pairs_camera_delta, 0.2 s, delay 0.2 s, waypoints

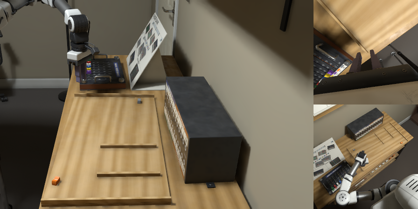R -310 -109 1443, -5 89 45, -37 40 -84, 26. Base. Camera 1462, 5 -89 -45

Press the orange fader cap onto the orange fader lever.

position x=+10 y=+50 z=-98 rotation rx=-0.9 ry=+14.8 rz=+7.6 | base forward=+0 left=+0 turn_left=+0.0
